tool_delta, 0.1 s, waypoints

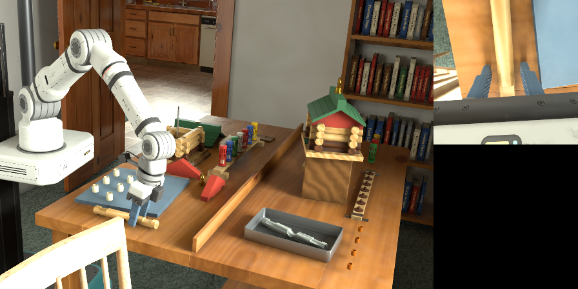R -176 636 1243, -24 97 10, 37 0 93, 44. Base. Camera 654, 2 32 95, 100 -6 0

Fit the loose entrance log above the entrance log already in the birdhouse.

R499499503500499500500 B501500500
